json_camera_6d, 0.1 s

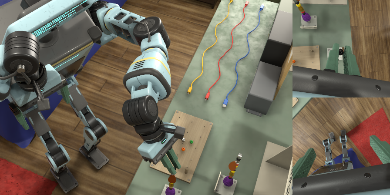R -252 34 887, 1 59 81, -75 53 -38, 110. L 78 195 987, 44 78 45, -63 62 -46, 11. Base. Camera 1142, -1 -59 -81
{"right": {"position": [-0.252, 0.034, 0.887], "rotation": [0.656, 0.606, -0.449, -0.755, 0.531, -0.385], "gripper": 0.110}, "left": {"position": [0.078, 0.195, 0.987], "rotation": [0.639, 0.076, -0.766, -0.629, 0.625, -0.463], "gripper": 0.011}, "base": [0.000, 0.000, 0.000]}

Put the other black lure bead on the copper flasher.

{"right": {"position": [-0.252, 0.034, 0.887], "rotation": [0.656, 0.606, -0.449, -0.755, 0.531, -0.385], "gripper": 0.110}, "left": {"position": [0.078, 0.199, 0.992], "rotation": [0.638, 0.075, -0.766, -0.629, 0.624, -0.463], "gripper": 0.007}, "base": [0.000, 0.000, 0.000]}
